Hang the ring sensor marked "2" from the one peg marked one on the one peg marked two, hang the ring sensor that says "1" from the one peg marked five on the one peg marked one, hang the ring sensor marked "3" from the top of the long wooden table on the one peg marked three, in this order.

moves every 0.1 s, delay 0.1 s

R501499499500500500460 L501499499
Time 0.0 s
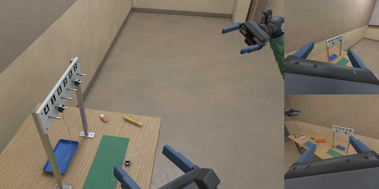C540 R586617473409507460459474588110e703714460 L500602326438507578577526559110e553629162

R494501496500501499460
R483503492500502497460
R470507488499503495500
R458510484499504494500
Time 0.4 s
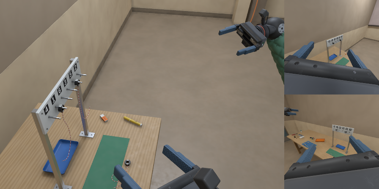C540 R579619470408511462461477589110e702712463 L500602326438507578577526559110e553629162

R451513481498505493500
R450513481498506492460
R451513481498506492463
R450512481498506492500e469481526
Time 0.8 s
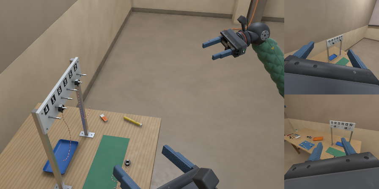C540 R557625462407520469465484592043e695704473 L500602326438507578577526559110e553629162

R451512481498506492500e463483523
R450512481498506492500e458484520
R450513481498506492500e452487515
R451513482498506493500
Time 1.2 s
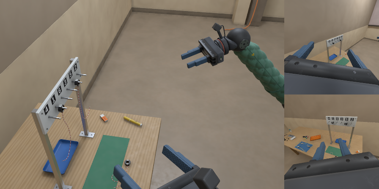C540 R535632455408530475471490595043e679698481 L500602326438507578577526559110e553629162

R451512482498506493500
R450512482498507492500
R451512481497507492500 L502498499
R450513481497507493500e436504484
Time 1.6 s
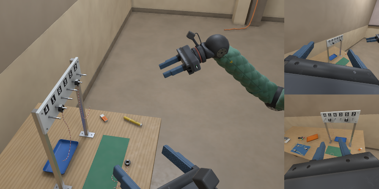C540 R513638447410540483480497598043e656697481 L500602326438507578577526559110e553629162

R449513481497507493500e436505479
R451512482497506493500e439503478
R450512482497507492500e439501476
R450513483497507492500e441499474
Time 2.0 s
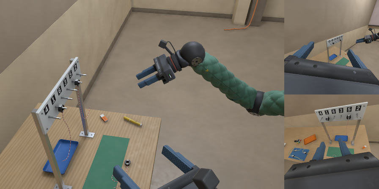C540 R491644440413549489489503599043e632698472 L500602325438507578577526559110e553629162

R450512483497507493500e444497472
R451513483497507493500e447496471
R452513484497507493500e449494470
R451513484497507493500
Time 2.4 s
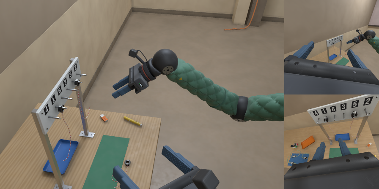C540 R469651433419558495500508600043e610696461 L500602325438507578577526559110e553629162

R450513485496508494500
R450514485496508494500
R454514487497507494500
R460512490498506495500
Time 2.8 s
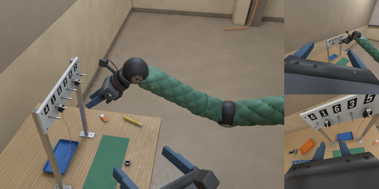C540 R448657426424565501511512599043e592691449 L499602325438507578577526559110e553629162

R469509495498505496500e472479490
R480506499498504497500e481480499
R490502503
hold
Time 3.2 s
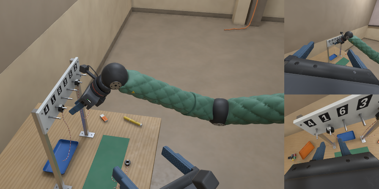C540 R437661424428569503518514598043e585685447 L500602325438507578577526559110e553629162

R501498500
hold
R501499500
hold
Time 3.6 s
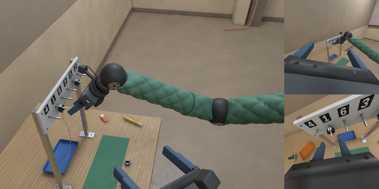C540 R437661424428569503517514598043e584685447 L500602325438507578577526559110e553629162

R502499502
R503498503
R503497503
hold
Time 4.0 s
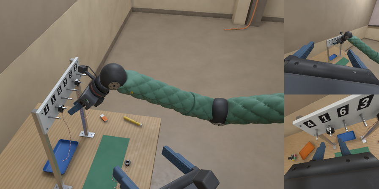C540 R437661425428569503518514597043e585685448 L500602325438507578577526559110e553629162

hold
hold
R491502502
R480505504
R476506505
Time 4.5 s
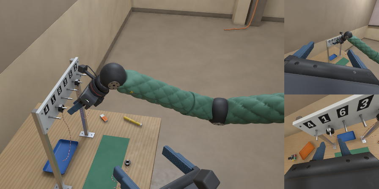C540 R434662425428569503517514598043e582683446 L500602325438507578577526559110e553629162

R478504505
R483502504
R489501503e489488497
R495499502e492489500
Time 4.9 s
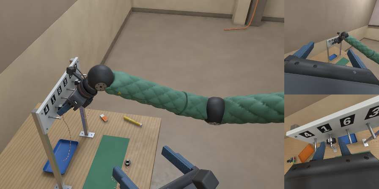C540 R425664427428569503517514598043e578679444 L499602325438507578577526559110e553629162

hold
hold
R502499501500500500480
hold
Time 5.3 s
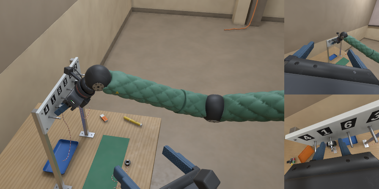C540 R424664427428569503518514597043e578678445 L500602325438507578577526559110e553629162

hold
hold
hold
hold
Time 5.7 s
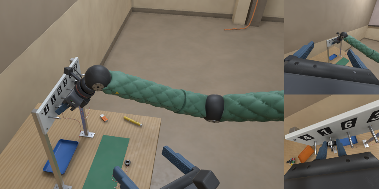C540 R424664427428569503518514598029e578678445 L500602325438507578577526559110e553629162

hold
hold
R502498500
hold
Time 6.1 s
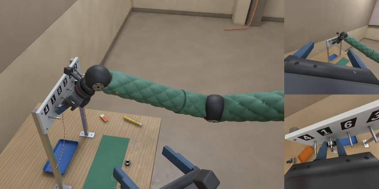C540 R424664427428569503518514598029e578678445 L500602325438507578577526559110e553629162

hold
R502498501
hold
hold
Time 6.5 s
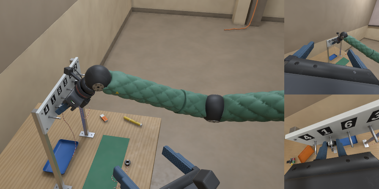C540 R424664427428569503518514598029e578678445 L500602325438507578577526559110e553629162

hold
R509496499
R517495498
R524496498
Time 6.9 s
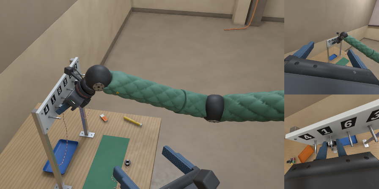C540 R426664426428569504518513598029e580680447 L500602325438507578577526559110e553629162

R527497500
R527497513
R526499527
R523499542e518502518
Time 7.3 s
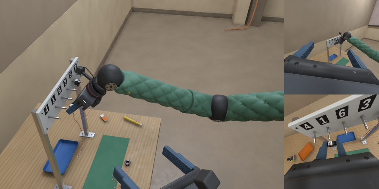C540 R437663429427569504518513598029e588683454 L500602325438507578577526559110e553629162

R518499549e516499518
R515498553e514495519
R513498555e513493519
R511498554e510492516
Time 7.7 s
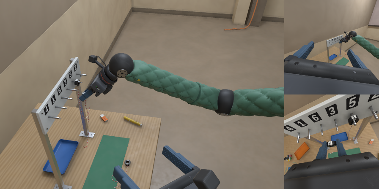C540 R444663450428569503517514598029e596682463 L500602325438507578577526559110e553629162

R509499554
R506498549
R503498541
R499498529
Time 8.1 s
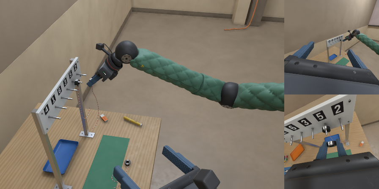C540 R446663471428569503517514598029e601678470 L500602325438507578577526559110e553629162

R496498518
R497498508
hold
hold
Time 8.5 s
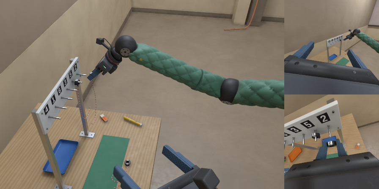C540 R444663478428569503517514598029e600677471 L500602326438507578577526559110e553629162

hold
hold
R501499501
hold
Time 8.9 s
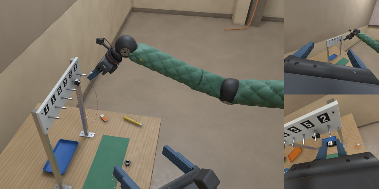C540 R445663478428569503518514597029e600677471 L500602325438507578577526559110e553629162

hold
R496498500
R490498501
R487498502
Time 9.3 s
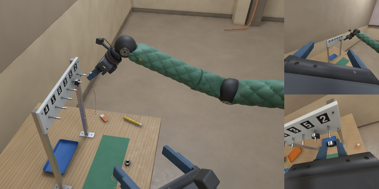C540 R443663479428569503517514597029e598675470 L500602325438507578577526559110e553629162

R486498502
R486498502
R487500503
R489500503
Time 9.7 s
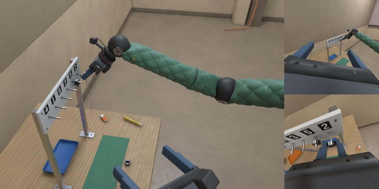C540 R436663479428569503517514598029e593672468 L500602325438507578577526559110e553629162

R492500502
R496500501
hold
hold
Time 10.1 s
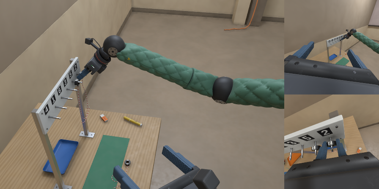C540 R433664480428569503518514598029e591671466 L500602325438507578577526559110e553629162

R502498501
hold
R502498501500500500514
hold
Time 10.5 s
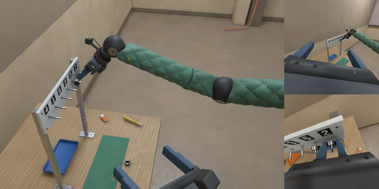C540 R433664480428569503518514598029e591671466 L500602325438507578577526559110e553629162

R501498500
hold
hold
hold
